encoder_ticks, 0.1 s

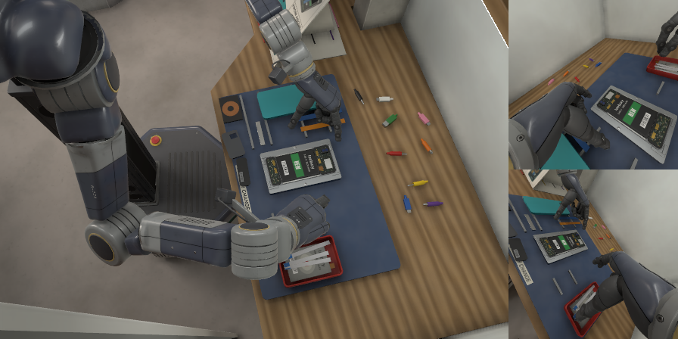R joints 86 38 -56 99 66 -95 -50, 403 -375 118, 0 0 -100, 77 64 0, 96, tips 15 -12 123, 24 105 124, 6 106 125, -10 41 65, -21 39 60. L joints 12 49 -83 83 31 -48 61, 470 -143 56, -13 -40 -91, -93 37 -3, 66, tips 15 8 124, 15 -102 125, 6 -43 74, -10 -40 66, -21 -39 60. Torso joints 647. Base. Camera 342 -577 920, -2 37 -93, 100 -5 -4
3030,2477,1411,3173,2802,964,1481,96,15,-12,123,24,105,124,6,106,125,-10,41,65,-21,39,60,2189,2604,1103,2993,2404,1498,2739,66,15,8,124,15,-102,125,6,-43,74,-10,-40,66,-21,-39,60,647,0,0,2048

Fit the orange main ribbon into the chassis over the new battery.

3031,2477,1411,3173,2801,965,1481,96,15,-11,123,24,105,125,6,107,125,-10,41,66,-21,39,60,2194,2560,1125,3020,2293,1443,2852,66,15,9,124,15,-103,125,6,-43,74,-10,-40,66,-21,-39,60,647,0,0,2048
